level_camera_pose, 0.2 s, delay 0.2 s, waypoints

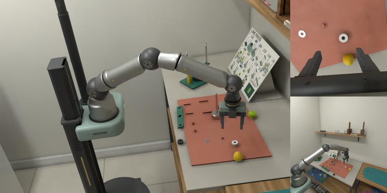R 269 958 1169, -1 100 1, 98 1 -21, 70. Base. Camera 1086, -7 54 84, 99 13 0
R567740542499600501598501479070 B500500500

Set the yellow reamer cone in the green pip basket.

R569747522499600500598501478070
